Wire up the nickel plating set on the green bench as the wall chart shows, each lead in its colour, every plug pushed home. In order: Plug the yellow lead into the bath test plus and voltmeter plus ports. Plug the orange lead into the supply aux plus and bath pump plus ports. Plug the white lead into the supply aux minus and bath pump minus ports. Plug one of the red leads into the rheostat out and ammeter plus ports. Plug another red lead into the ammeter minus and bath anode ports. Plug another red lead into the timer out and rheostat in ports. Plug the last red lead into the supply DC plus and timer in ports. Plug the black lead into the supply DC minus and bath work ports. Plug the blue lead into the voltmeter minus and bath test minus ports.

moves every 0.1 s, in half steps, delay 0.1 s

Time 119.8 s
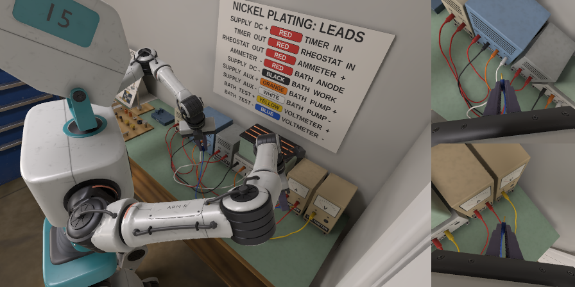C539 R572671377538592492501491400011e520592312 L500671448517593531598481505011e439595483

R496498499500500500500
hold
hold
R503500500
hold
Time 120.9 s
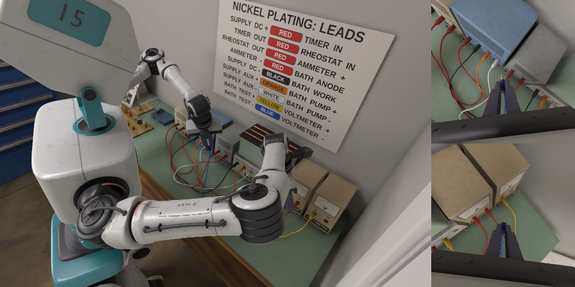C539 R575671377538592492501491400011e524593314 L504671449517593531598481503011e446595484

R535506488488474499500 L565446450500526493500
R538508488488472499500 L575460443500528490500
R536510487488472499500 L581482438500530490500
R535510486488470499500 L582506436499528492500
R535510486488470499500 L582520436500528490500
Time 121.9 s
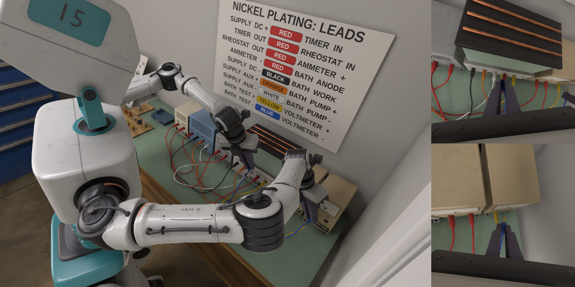C539 R593676370542590493549471418011e526599313 L544665418542589516585468457011e466600460

R527516483488472499500 L560560447499528492500
R522512486490478500500 L549554456500522493500
R517510490493484500500 L532542469499516494500
R508504496 L516524484
L505508496
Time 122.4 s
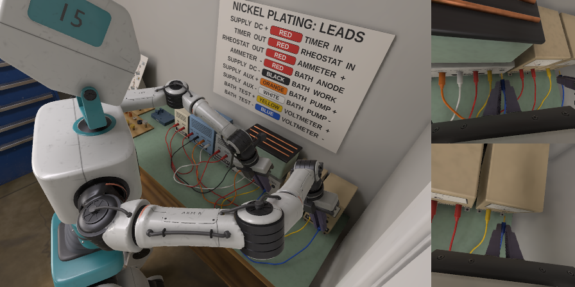C539 R601681366544590494568463436011e527602312 L561680403550586505569463438011e471611449

R500498500
hold
hold
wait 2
L499500502
hold
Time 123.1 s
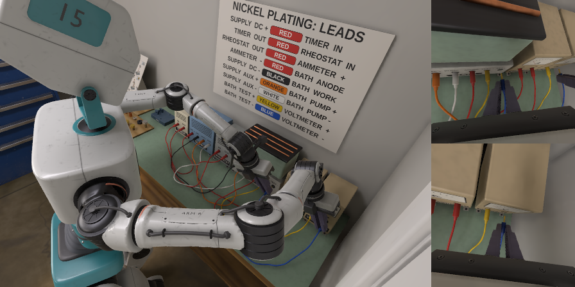C539 R601681365544590494568463437011e527602311 L561681402551586504569462438011e472612449

hold
hold
R502508504 L503506502500502500500
R506512509499498502500 L508512506
R509510511 L510510510
R509504511 L510502510
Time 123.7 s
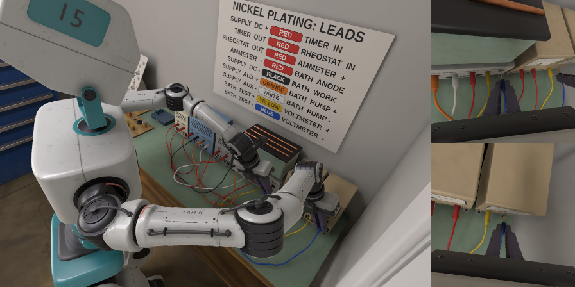C539 R602682366543590494569463438011e527603313 L562683403551586504568463437011e472613449

R509500511 L510498510
R510500510 L510498510
R509500509 L509500509500500500500
hold
hold
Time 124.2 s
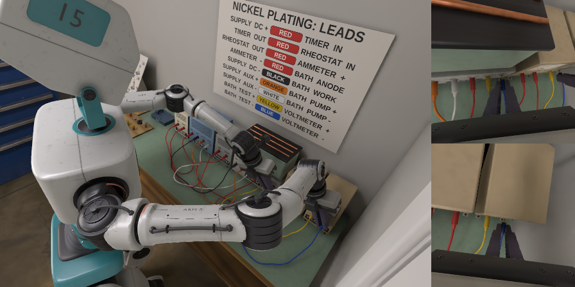C539 R604682369543590494569463438011e528604317 L564683405550586503568463437011e472614449

hold
R510500510 L511498513
R516500519 L518498520
R516500519 L519498521
R518500520 L518498520
R516500516 L519500518
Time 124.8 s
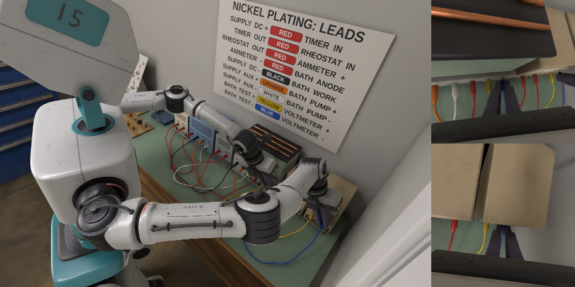C539 R605682370542590493569463437011e528605321 L565683407549587502568463437011e472615449

L514500512
R505500506503498495500 L507500505
R500500500 L500500500
R498500499 L498500499
hold
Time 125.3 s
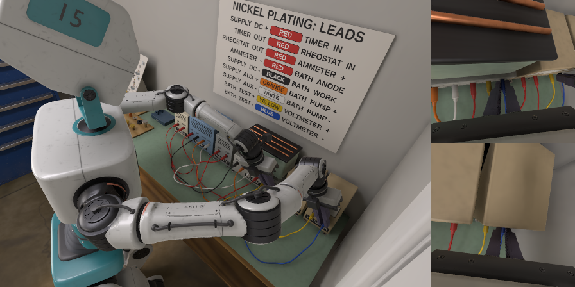C539 R606682370543590493568462438011e528605320 L566683407550586503568463437011e472615449

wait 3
R498498499 L498498499
L500498497
R497498498
hold
hold
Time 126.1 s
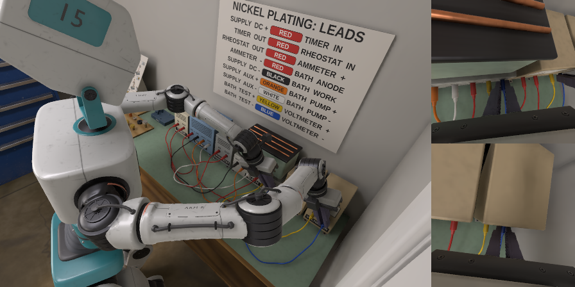C539 R606683370544590494568463437011e528605319 L566683407550586504568463437011e472614449

R497498498500500500515 L498498496500500500514
R497498498500500500509 L498498496500500500509
hold
R498498499
hold
hold
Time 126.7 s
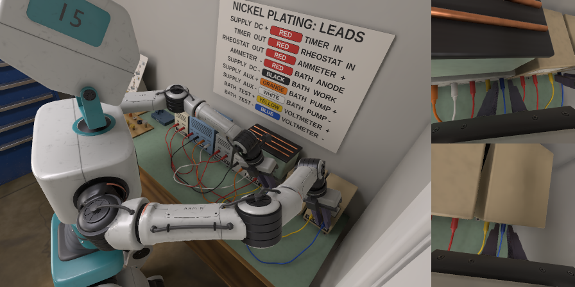C539 R605682370544590494568463437020e528605318 L566682406550586504568463437025e472614449

R496492499 L492486501
R490478497 L478462499502500501500
R478464499503500502500 L456448510505500503500
R465456504507500505500e490468473 L428454532508500506500
R452458512509498504500 L412466551509500509500
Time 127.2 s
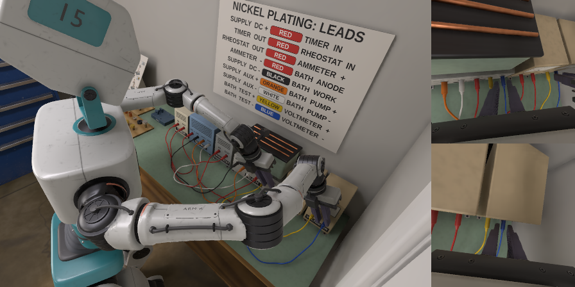C539 R603678370543590495569464437020e527602316 L560676407550587505568465436020e470609453

R442466520513498506500 L406472556510498510500
R437472524514500508531 L406474556510498510530e457454560
R435472525514500508500 L405476558510500510500
R435472525514498508500 L404476559512500511500
R435474525513498506500 L404476559512498511500
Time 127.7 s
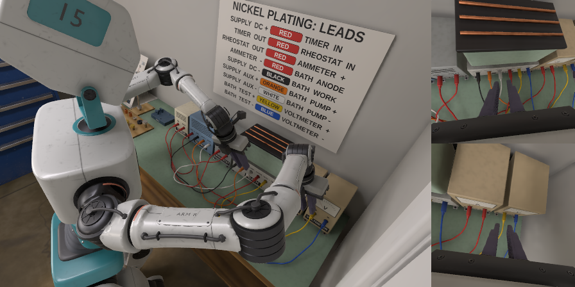C539 R587668375539592506571475434022e524595306 L535667422544589513571475434020e459597471

R437474524513500506500 L405476558510498510500
R435472525514500508500 L405476558510500510500
R437470526515498506500 L403474556511500513500
R437474524514498508500 L405474558511498513500
R438474525514498508500 L405474558510498510500
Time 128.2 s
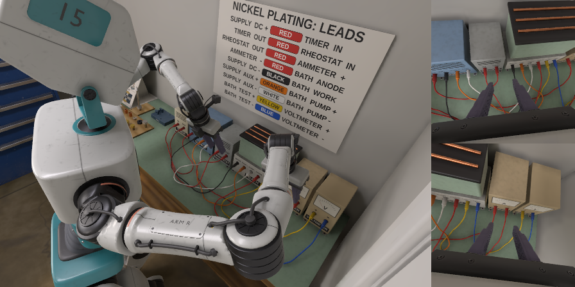C539 R569661382534592519572487432051e521593299 L509660437537590522572487432050e443590485

R441474524513498506500e489488485 L405474558510498510500e428480535
R448476522511498505500 L414478552510498510500e434482527
R462484515509500504500 L432484540509500509500
R479490509 L457490526505500506500
R489496505
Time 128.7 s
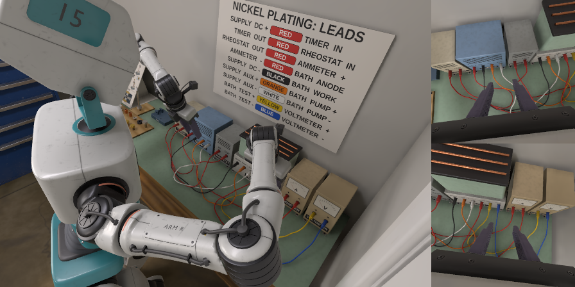C539 R555654388530591529574498432051e519591295 L487654450531590530573497432050e425586494

L498498503
R500502500502498501500 L500500500
hold
hold
hold
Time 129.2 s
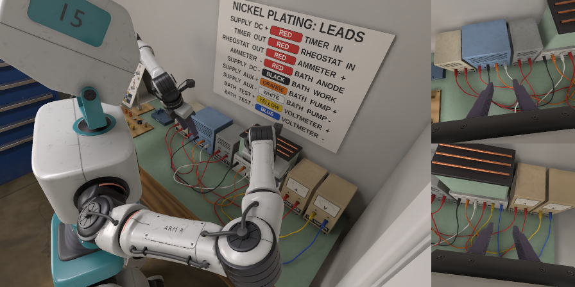C539 R553654388528591531574500433051e519591294 L484653453529590531573500432050e423586495

hold
hold
hold
hold
hold
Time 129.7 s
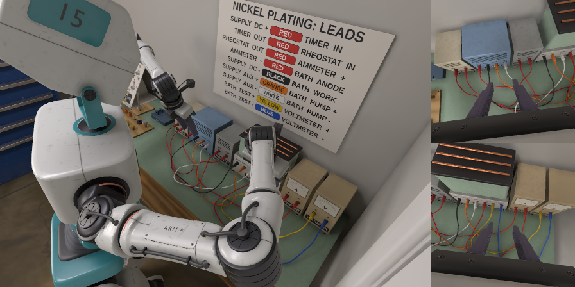C539 R553654389528591531574500433051e519591294 L484653453529590531573500432050e423586494

hold
hold
hold
hold
hold
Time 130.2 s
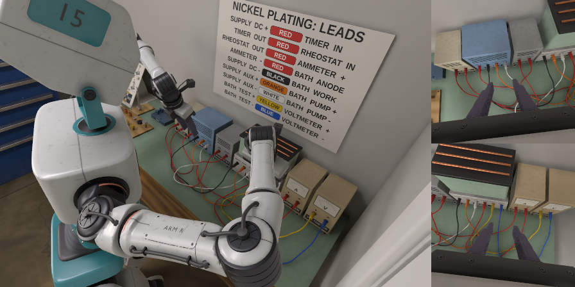C539 R553654389528591531574500433051e519591294 L484653453529590531573500432050e423586494

done
